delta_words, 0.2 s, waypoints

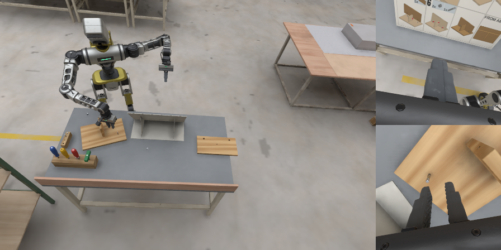R -442 1311 939, 6 100 1, -97 6 22, 21. L -64 1128 1281, 1 82 -57, -100 0 -2, 0. Base. Camera 1437, 8 79 60, 100 -10 0

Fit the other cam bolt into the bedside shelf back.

R left 23 up 23 near 4 tipaway 0 L right 0 tipaway 1 ccw 1 open 1 B500500500
